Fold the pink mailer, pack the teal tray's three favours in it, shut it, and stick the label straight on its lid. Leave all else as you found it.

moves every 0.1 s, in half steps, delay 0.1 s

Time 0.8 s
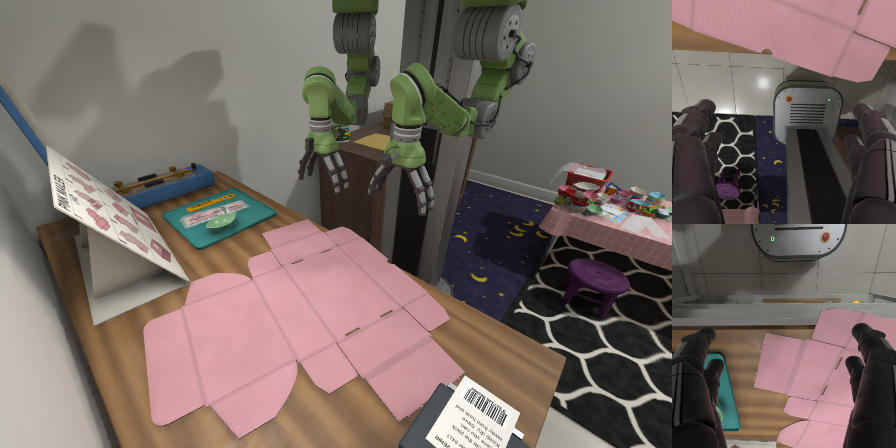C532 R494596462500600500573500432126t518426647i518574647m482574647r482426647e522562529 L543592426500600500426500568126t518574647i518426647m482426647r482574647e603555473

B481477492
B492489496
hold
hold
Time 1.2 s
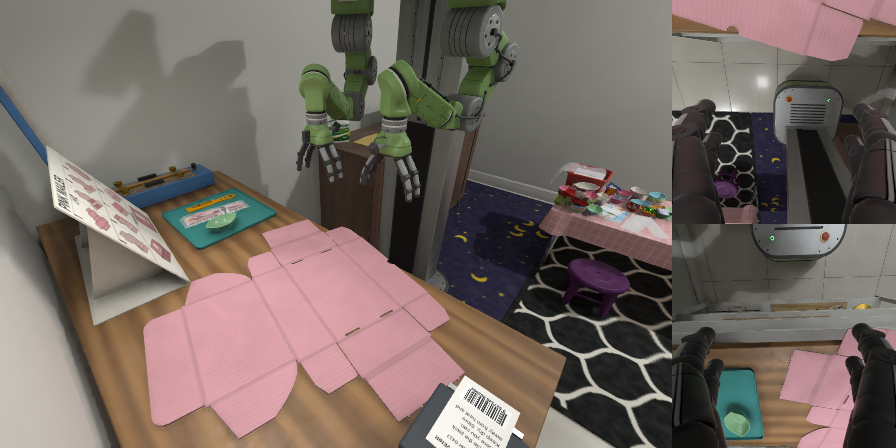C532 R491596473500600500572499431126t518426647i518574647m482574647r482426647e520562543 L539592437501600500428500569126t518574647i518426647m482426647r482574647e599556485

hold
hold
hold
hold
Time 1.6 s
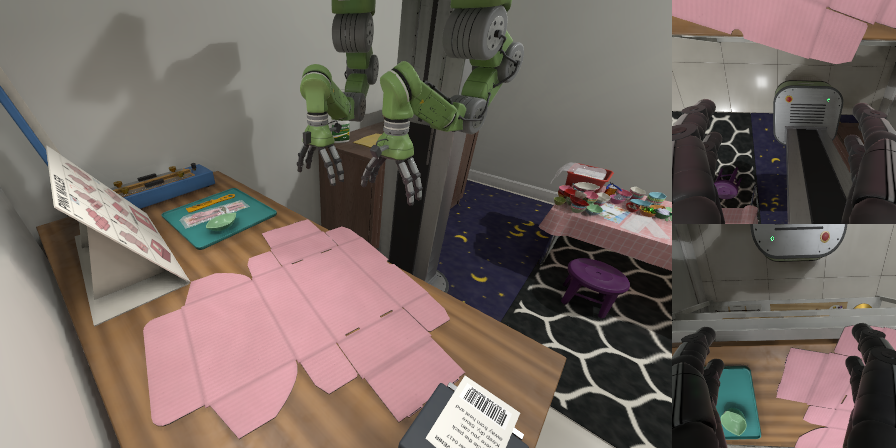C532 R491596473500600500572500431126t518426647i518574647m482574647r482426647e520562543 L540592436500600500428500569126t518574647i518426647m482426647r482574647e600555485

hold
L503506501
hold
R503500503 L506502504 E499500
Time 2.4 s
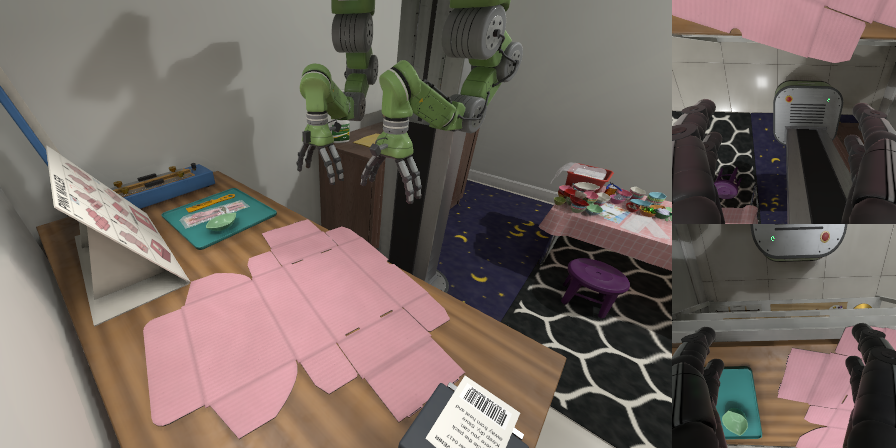C532 R491596473500600500572500431126t518426647i518574647m482574647r482426647e520561543 L540592436500600500428500569126t518574647i518426647m482426647r482574647e600555485

E441491
hold
hold
hold
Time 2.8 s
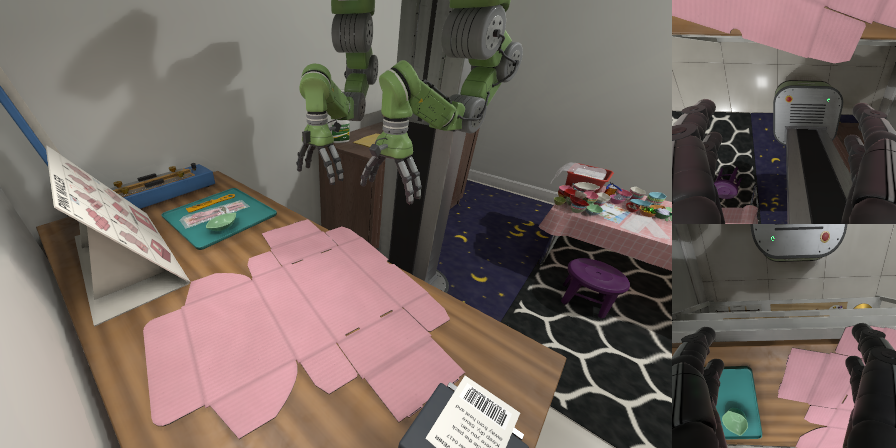C532 R491596473500600500572500431126t518426647i518574647m482574647r482426647e520561543 L540592436500600500428500569126t518574647i518426647m482426647r482574647e600555485

hold
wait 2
R498504504500500503500 L504506499497502500500
R474514513502500511500t500502501i500496501m500496501r500504501 L510514469486506497500
R449524522503500521500t500509503i500486504m500486504r500514504e492508483 L514524436472512493500
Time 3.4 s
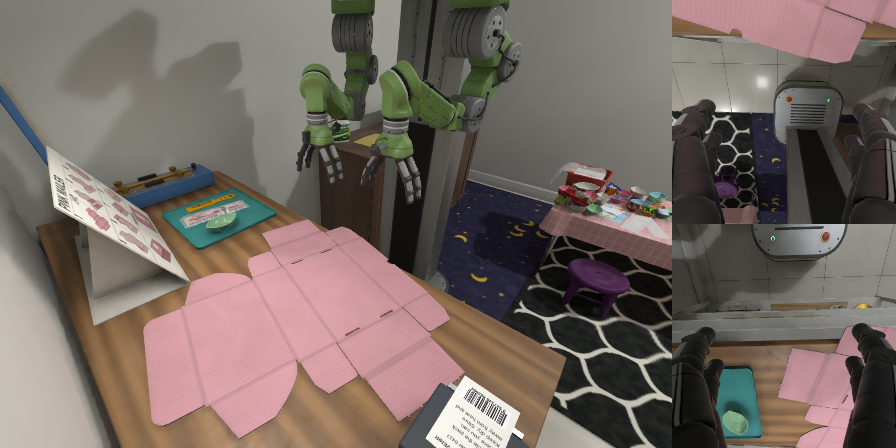C532 R491596473500600500572500431126t518426647i518574647m482574647r482426647e520562543 L540592436500600499428501570126t518574647i518426647m482426647r482574647e600555485

R437528523503500527500t500504500i500497500m500497500r500503500e494508487 L512526418466516490500e467524473
R433528518502500528500t500509502i500487503m500487503r500513503 L507520415465518491500
R431522517500498530500t500497498i500505497m500505497r500495497 L502512417464518493500
R431520514500496530500t500501499i500501498m500501498r500499498 L498508418464518493500
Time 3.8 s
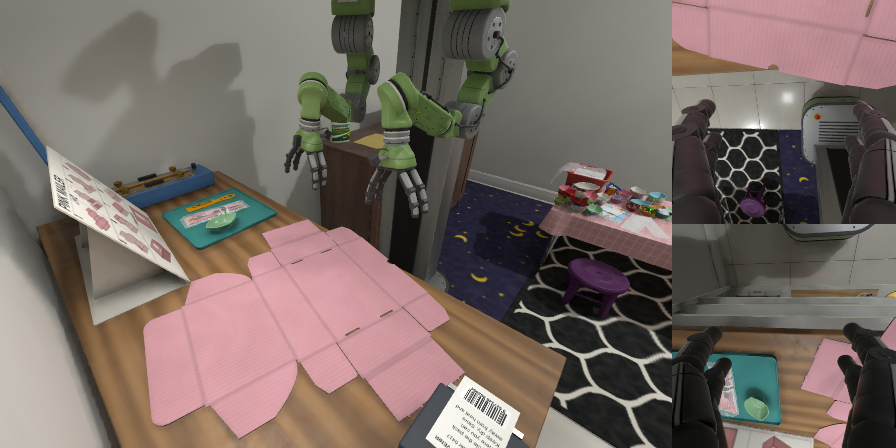C532 R477601477483598503571514431116t518433648i518565649m482565649r482435649e521564546 L541596419505597478436520575126t518574647i518426647m482426647r482574647e597560483

R435516508499494528500t500500498i500503497m500503497r500497497 L492502420464520493500
R436514504496492528500t500507501i500491502m500491502r500509502 L489496423465522494500
R438508500496490528500t500502499i500500499m500500499r500500499e489516483 L485492427466522496500
R441506497496490528500t500504500i500495501m500495501r500505501 L481488428466522496500
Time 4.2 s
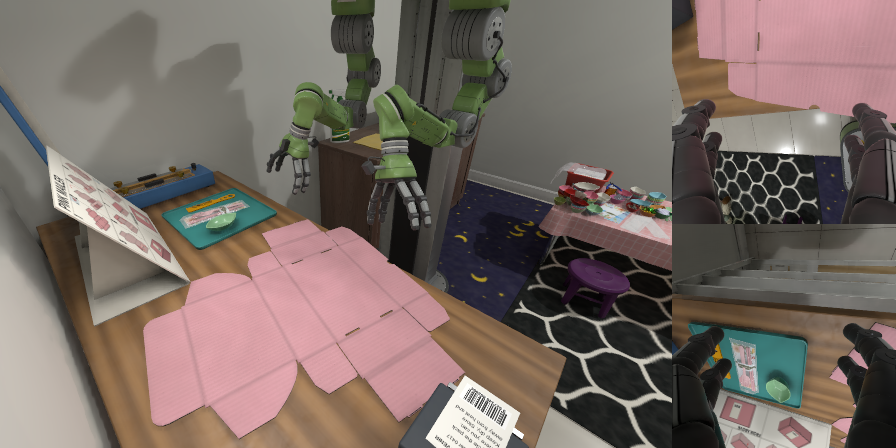C532 R460604479461592500570529435109t518437648i518562648m482562648r482438648e522570547 L539596398504588452450543575126t518574647i518426647m482426647r482574647e594566480

R444504495495488527500t500515501i500479501m500479501r500522501 L476484432466524496500
R447500492495488527500t500502500i500498499m500498499r500502499 L475482437466524496500
R451498488495486527500t500500499i500503499m500503499 L471478442468524494500
R454496485496484525500t500503499i500496499m500496499r500504499 L470474446468524494500
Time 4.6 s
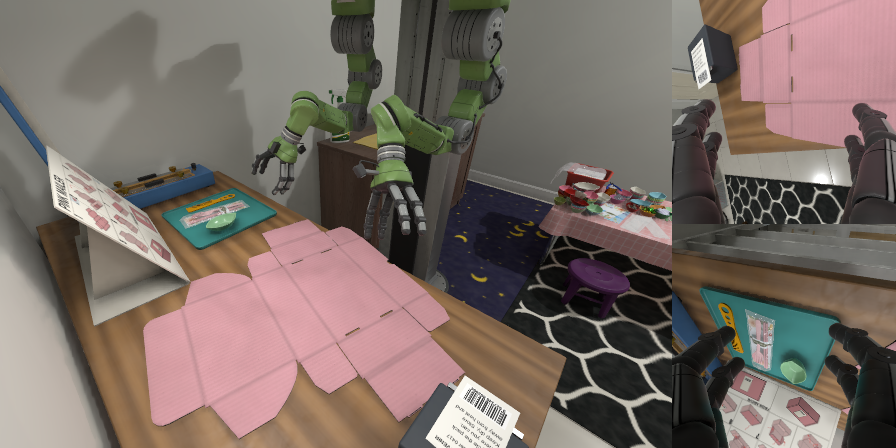C532 R449604477447585495568539439088t518446648i518550649m482550649r482450649e522572548 L533593385498576435462560571126t518574647i518426647m482426647r482574647e592569478

R457494482495484524500t500498499i500501499m500501499r500499499 L467472449468524494500
R458492481495484524500t500502499i500498499m500498499r500502499 L465468453468524494500
R461490478495484524500 L464466457468524494500
R463490477495482524500t500504500i500499500m500499500r500501500 L462464461468524494500
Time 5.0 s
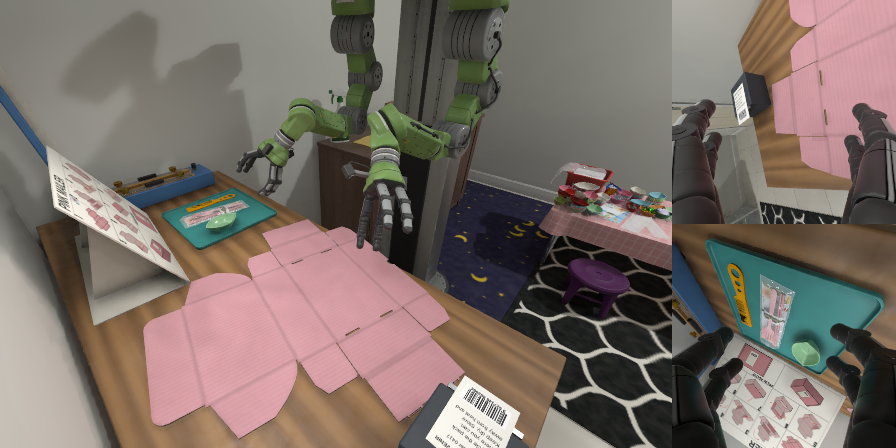C532 R437602472433573485567551446094t518444646i518554647m482554647r482446647e522576548 L524585372488558420478578559126t518574647i518426647m482426647r482574647e589572475

R466488477495482524500t500504500i500495500m500495500r500505500 L460462466468524494500
R470486476496482522500t500511501i500484500m500484500r500517500 L462460470466524493500
R473484476496482522500t500503500i500497500m500497500r500502500 L463458474466522493500
R473484476496482522500t500508500i500489500m500489500r500511500 L460454477466522493500
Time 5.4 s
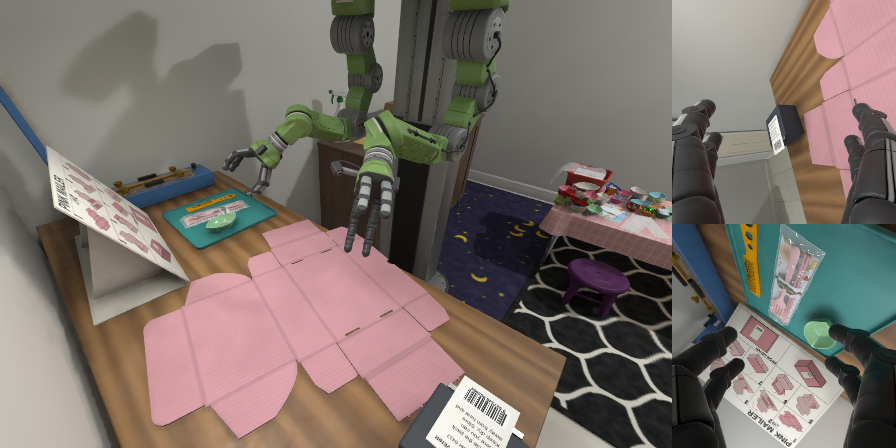C532 R430599467426562476565560453083t518450647i518548647m482548647r482452647e522577548 L516578364477542412490589545126t518574647i518426647m482426647r482574647e587573474

R476482473496482522500t500499500i500504500m500504500r500496500 L461454481468520494500
R479482474496482522500t500498500i500501500m500501500r500499500 L462452486466520496500
R480478475496484522500t500497500i500502500m500502500r500498500 L464450490465518494500
R480476475496484522500t500502500i500498500m500498500r500501500 L465448491465518494500
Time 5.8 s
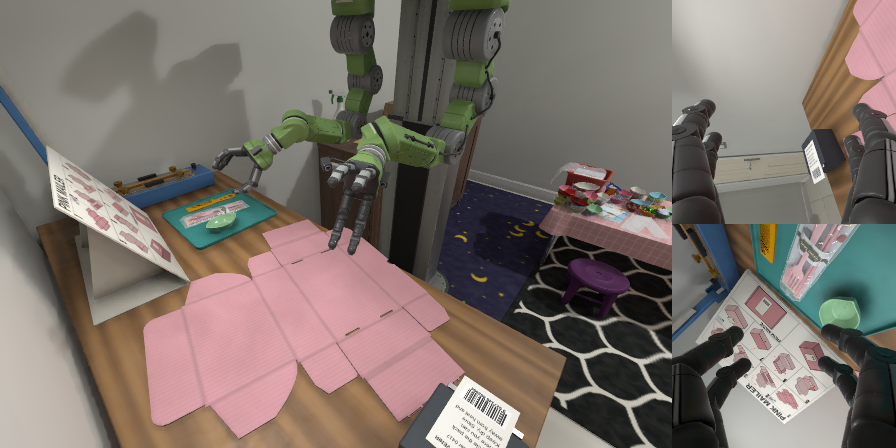C532 R423595461420549465560569460077t518453647i518545647m482545647r482455647e521579547 L507567359466521409498597523126t518574647i518426647m482426647r482574647e585574472

R483476475498484524500t500504500i500497500m500497500r500504500 L466446496465516497500
R484476477498484524500t500512499i500484498m500484498r500517498 L467444500463516498500
R485474478496486525500t500504500i500498500m500498500r500503500 L467442506463516498500
R485472478496486525500t500507500i500491499m500491499r500509499 L470444509463514498500
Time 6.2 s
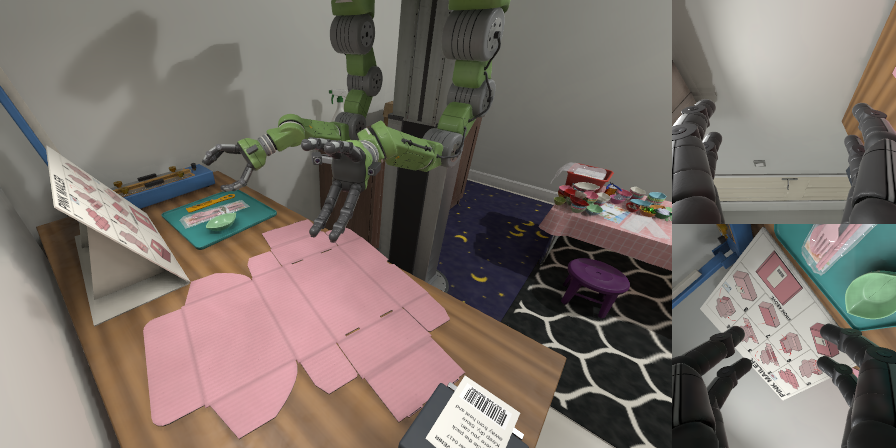C532 R419589455418535455552578465068t518457647i518541647m482541647r482460647e520580546 L499554358455499411502600497126t518574647i518426647m482426647r482574647e583575469

R487468477496486525500t500501500i500503500m500503500r500496500 L468446516465516500500
R490468480496488525500t500502500i500499500m500499500r500499500 L466446523466518501500
R489466483495490527500t500501500i500502500m500502500 L463454528469520499500
R492470483495490524500 L460464531472522496500
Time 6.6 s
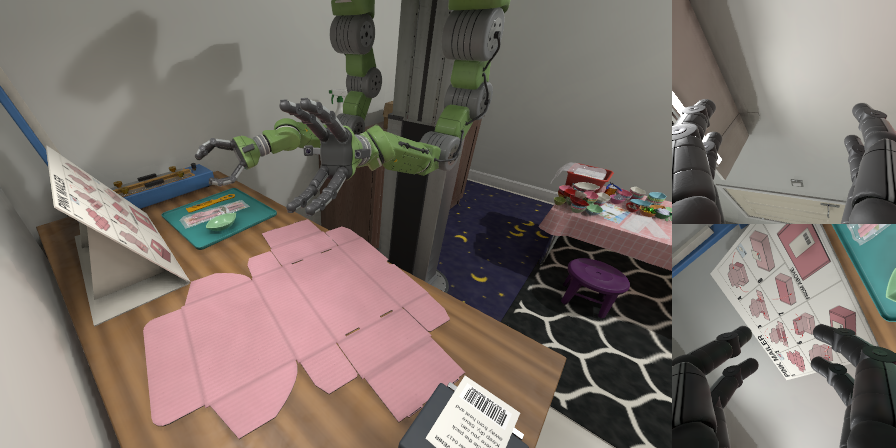C532 R415582449417519447540586468059t518462646i518537646m482537646r482463646e519581544 L491542361446476419501596472126t518574647i518426647m482426647r482574647e581577467

R496480490497492514500 L476478522483516496500
L495494510
R503500503499500501500 L504500504
hold
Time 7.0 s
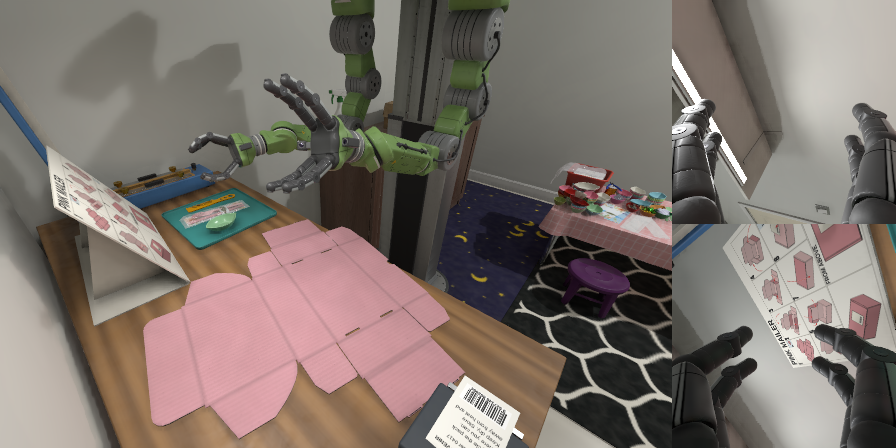C532 R413577447419509443532589468059t518463647i518537646m482537646r482463646e518582543 L484537365437468429499591460126t518574647i518426647m482426647r482574647e580576466

hold
R503502503
hold
R504502504
R504502507 L507500505
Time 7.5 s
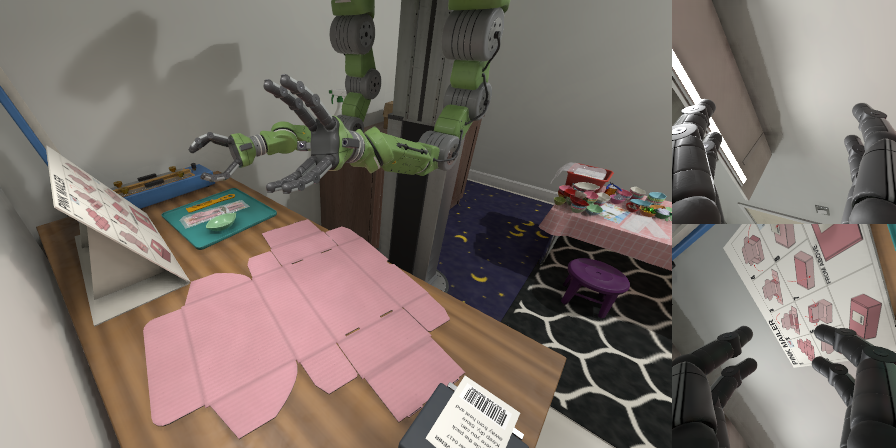C532 R413577447418508443532589468059t518463647i518537646m482537646r482463646e518582543 L484537365437468429499591460126t518574647i518426647m482426647r482574647e580576466

hold
hold
hold
R502488493498496510500t500502500i500498500m500498500r500502500 L484500515495508494500
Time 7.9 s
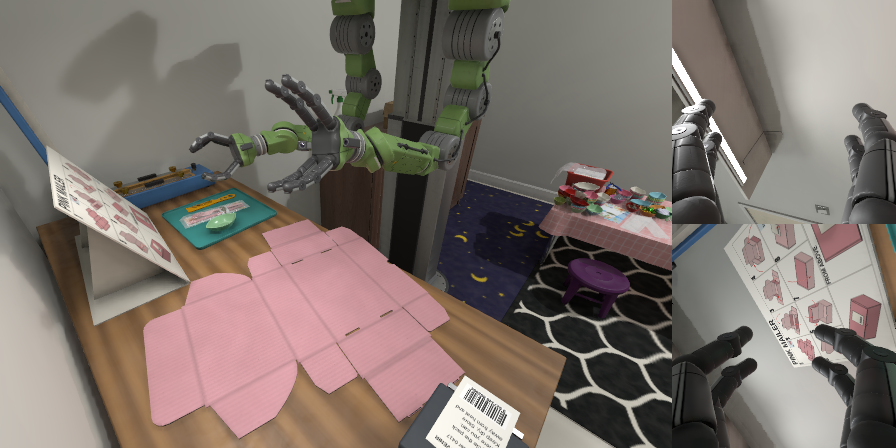C532 R414577447418508443532589468059t518463647i518537646m482537646r482463646e518582544 L485537365437468429498591460126t518574647i518426647m482426647r482574647e580576466

R499472482496490520500t500504499i500494499m500494499r500506499 L465502527491518490500
R501466477495486524500t500516497i500477495m500477495r500523495 L456516529492522483500
R505472476496484522500t500504500i500497500m500497500r500503500 L455530525497522479500
R511480471499480520500t500504500i500495500m500495500r500505500 L459548521501520472500
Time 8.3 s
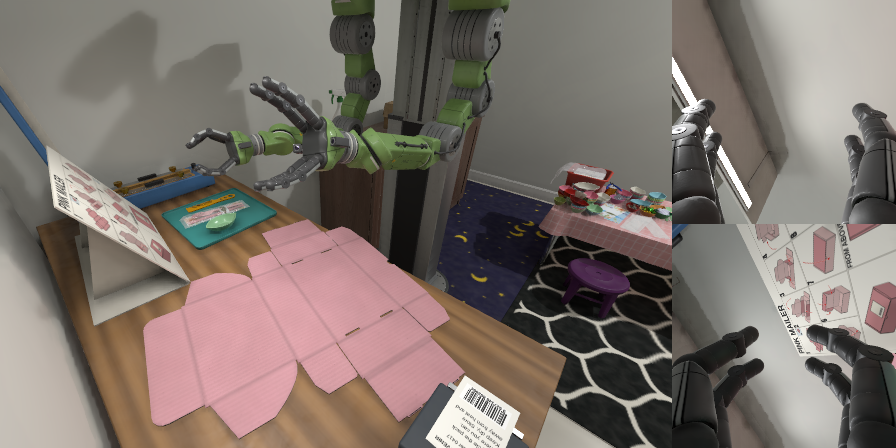C532 R413571443423496437522592468036t518472645i518525644m482525644r482475644e517582542 L476539370427471439502589455126t518574647i518426647m482426647r482574647e580569466

R514486468499478517500t500498502i500505503m500505503r500495503 L464560517504516466500
R518494467502478514500 L470568514507514464500
R524502467505476512500t500500501i500501501m500501501r500499501e462424461 L477570513507512464500e470458468
R528508466507474510500 L484570512506512462500
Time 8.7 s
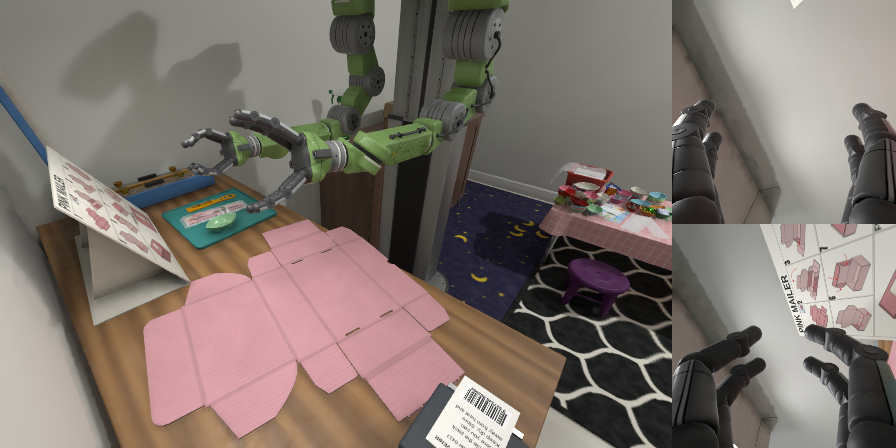C532 R416568435434489426515595472041t518471647i518528647m482528647r482472647e514572540 L468552373416491447518588456126t518574647i518426647m482426647r482574647e578554464

R528514466508474509500e465478464 L487570509504510463500e464466460
R527514470511474509500e467498467 L491568514504512463500e465478462
R525516471511474509500 L494566517503512462500e466490463
R527516473510474508500e463496466 L499562520502514463500e466494463
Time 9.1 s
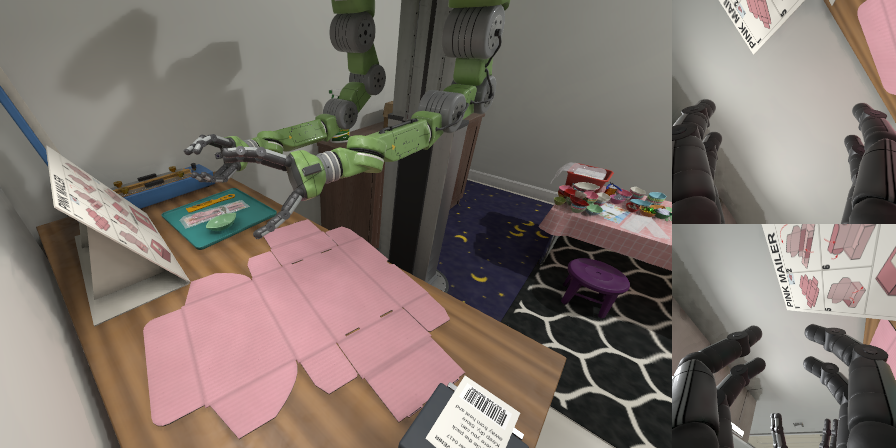C532 R421571427450490414513597481040t518472647i518528647m482528647r482472647e512566538 L464567375412515455537582456126t518574647i518426647m482426647r482574647e576548462

R529514476510476508500 L502560523502516463500e466494463
R529516479511476509500 L506558524502516463500e466498463
R531514480511474509500e463492466 L507554526502518466500e466502463
R530516483510474508500 L510552529502520466500e466510463
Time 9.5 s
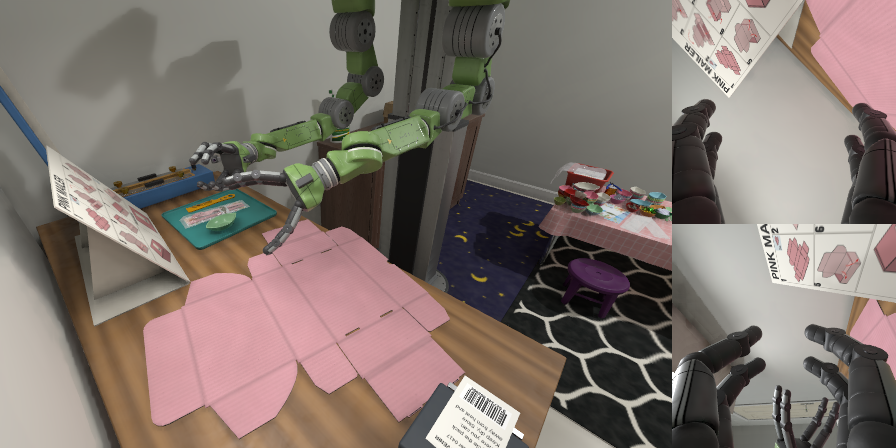C532 R427574420466494406510599491040t518472647i518528647m482528647r482472647e508565535 L464580379415538464552570451126t518574647i518426647m482426647r482574647e575546460

R530514486510474508500 L513550532502520466500
R530514489509474510500 L516546532500520467500
R532512490509476510500 L520546533501522469500
R531512493508476509500e447448457 L524544532503522468500e465530462
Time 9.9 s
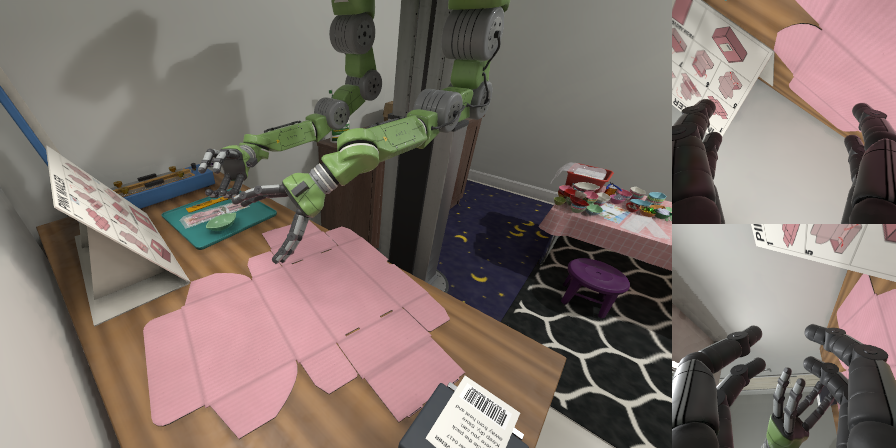C532 R434578416487500401503600500040t518472647i518528647m482528647r482472647e503564532 L467592386423560478560555441126t518574647i518426647m482426647r482574647e572546458

R531514496508474509500 L530542532503522468500e466534463
R530512500509474510500 L534538531503522468500
R530514500511474509500 L537538531504522469500
R530508503508474509500 L538530530504522469500
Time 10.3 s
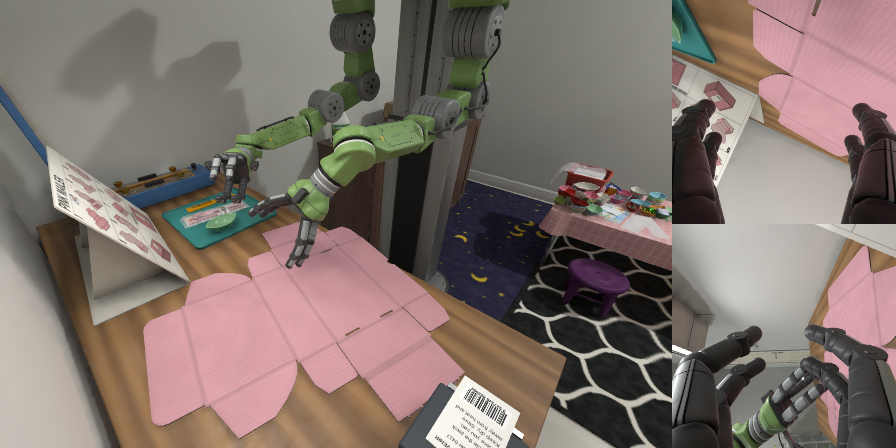C532 R440580414503506400497600506040t518472647i518528647m482528647r482472647e499557529 L472600391435575489561543433126t518574647i518426647m482426647r482574647e571550457

R529510506507476510500e455498463 L545528529504522466500e462492461
R528510510507476510500 L550524525504522466500e462494461
R529510511508474509500 L553522522503520465500e462490461
R529506514508474509500e458488466 L557516518503518465500e462492461
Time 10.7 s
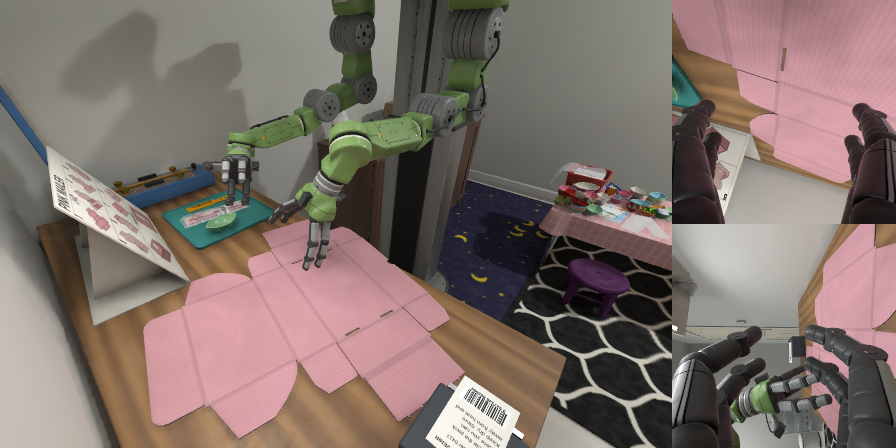C532 R445582415520512403489599510040t518472647i518528647m482528647r482472647e496556527 L482606396454589499558530425126t518574647i518426647m482426647r482574647e569548455

R529508517507474510500 L562514517502516463500e463492463
R526506520507474510500 L565506509500514462500e461486463
R525504521507474510500 L566500502499514460500e461486463
R523506525507474510500 L567496496497512462500
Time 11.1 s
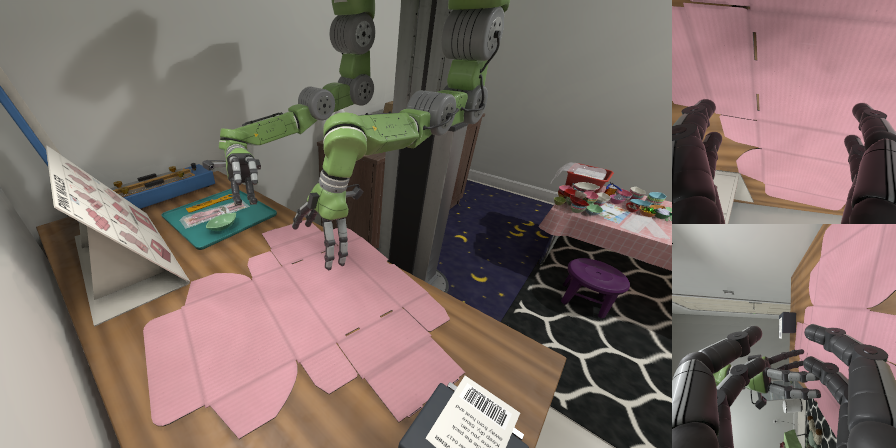C532 R451584417537519409479597512040t518472647i518528647m482528647r482472647e492554524 L495607397479598503556514418126t518574647i518426647m482426647r482574647e567546454

R522504524505476509500 L564492493495510464500
R516502518504484504500 L541492495495506477500
L518498502
L507502505
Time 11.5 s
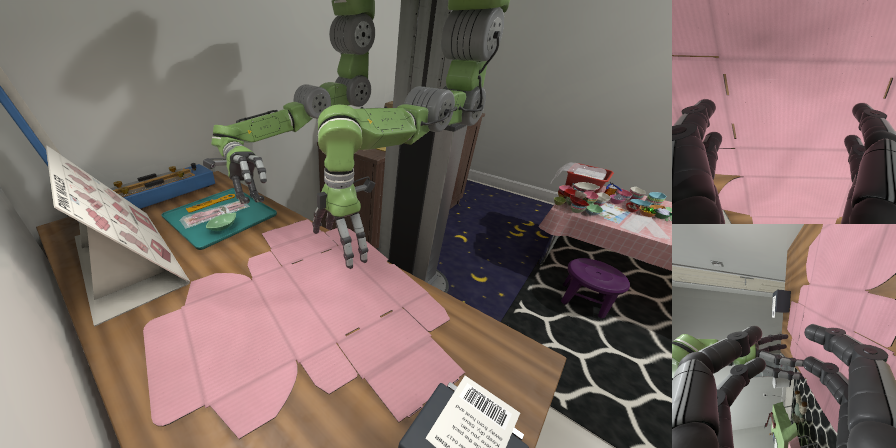C532 R454585421548524416473596512040t518472647i518528647m482528647r482472647e488552523 L506606394499600500552501415126t518574647i518426647m482426647r482574647e565544452

hold
L504504504
R505512506e473508476 L505512506e473510473
R505526506e473522476 L505526506e473524473
R505536506e473532476 L505536506e473534473
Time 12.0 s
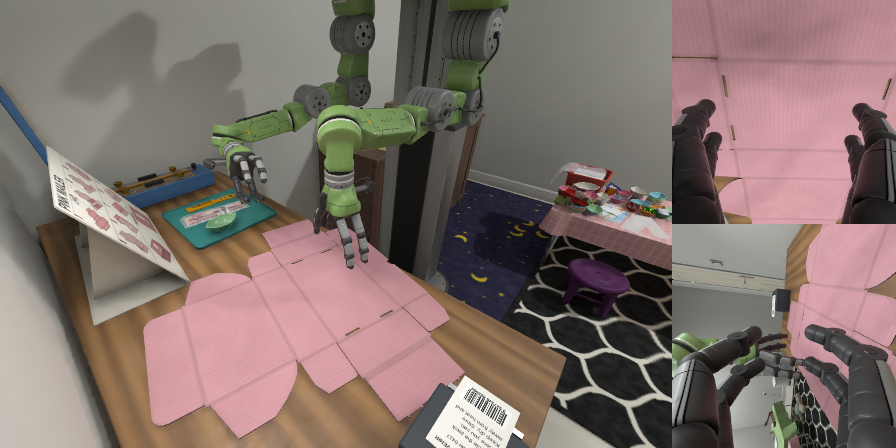C532 R454585421548524416473596512040t518472647i518528647m482528647r482472647e488553523 L506607394500600500552500415126t518574647i518426647m482426647r482574647e565544452

R506530503e471530475 L504532504e473530473
R506518503 L504520504e473518473
hold
hold
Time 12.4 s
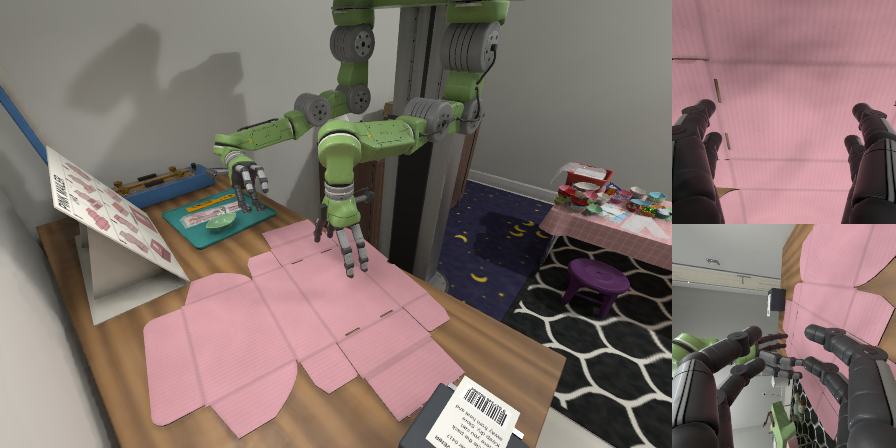C532 R454591421548524416473596513040t518472647i518528647m482528647r482472647e488559523 L506613394500600500552500415126t518574647i518426647m482426647r482574647e565550452

hold
hold
R511514506498500515500e471496475 L504504463497500508500e474518454
R517524509496498531500e480492478 L505504420494500517500e476522432
